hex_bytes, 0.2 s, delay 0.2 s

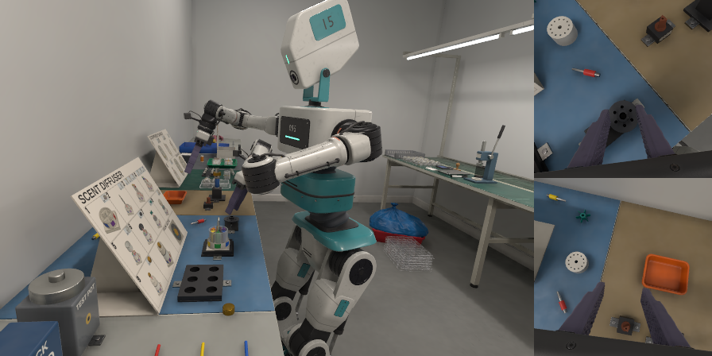R -306 271 1225, -38 92 -7, -18 0 98, 60. L -112 391 1101, -38 91 17, 40 0 92, 42. Base. Camera 449, 1 24 97, 100 -5 0

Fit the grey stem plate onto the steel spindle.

80080080080080080088B7DE8008817FC81A7FFFB8800800800
